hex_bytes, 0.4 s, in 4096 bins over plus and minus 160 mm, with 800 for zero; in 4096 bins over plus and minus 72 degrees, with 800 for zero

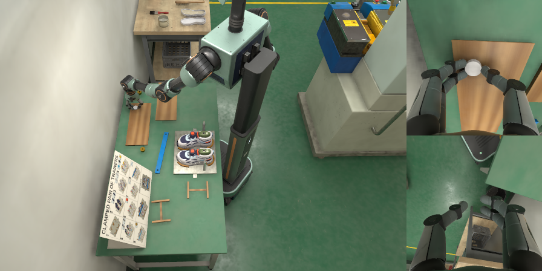R 159 1303 1432, 0 100 1, -93 1 -37, 22, tips 0 -20 146, 12 19 146, -12 19 146. L -430 1438 1154, 0 100 0, 100 0 3, 24, tips 0 20 145, 12 -22 146, -12 -20 146. Base. Camera 2323, 2 84 54, 100 -2 0

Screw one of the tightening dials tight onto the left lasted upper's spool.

800800800800800800D2D800800800800800800800800800800800800800800800EDE80081C80E800800800800800800800800800
